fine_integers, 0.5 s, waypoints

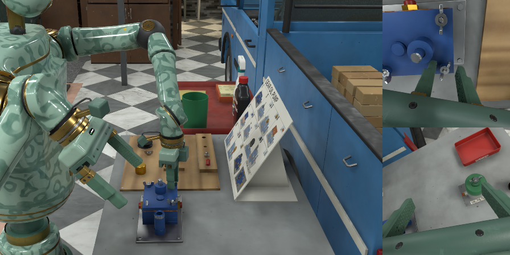R 352 -431 345, 68 -2 -73, -15 -98 -12, 110. L 430 27 72, 1 1 -100, 27 96 1, 32. Base. Camera 438 -1152 763, 3 91 -40, 100 -3 1
35203,-43073,34491,-28618,2864,-11287,11000,43012,2652,7188,4298,30996,199,3205,0,0,0

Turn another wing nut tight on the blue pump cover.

35188,-43037,34505,-28626,2858,-11296,11000,43054,2618,9137,-9222,29836,49,3205,-6,-44,-5
